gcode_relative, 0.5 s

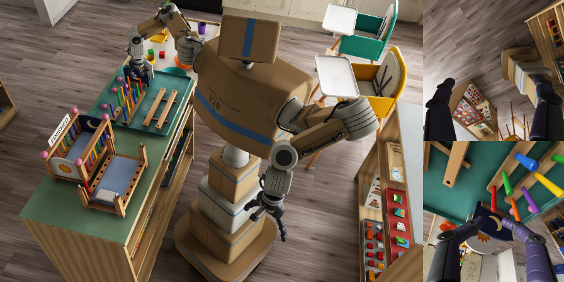R -26 -732 158, -16 -30 -94, 89 -46 0, 26, tips 0 -22 146, 0 21 147. L 324 372 414, 0 0 -100, 0 -100 0, 126, tips 0 75 146, 0 -74 147. Base. Camera 861 604 1439, -49 -43 -76, -69 72 4

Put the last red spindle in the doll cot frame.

T1 G91 G1 X1.5 Y2.2 Z-11.3 A0.0 B0.0 C0.0 S17.2
T1 M100 (thumb) 0.0 3.8 -0.5
T1 M100 (index) 0.0 -4.6 -0.5
